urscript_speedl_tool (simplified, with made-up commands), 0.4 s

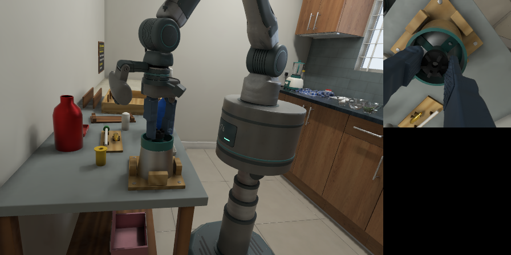R -80 217 583, 0 100 1, -73 0 -68, 34. Base. Camera 1171, 4 31 95, 99 -12 0

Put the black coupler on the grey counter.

speedl(in_tool([0.032, -0.015, 0.000, -0.01, 0.00, -2.15]), a=5)
rq_move(176)
set_base([0.000, 0.000, 0.000])
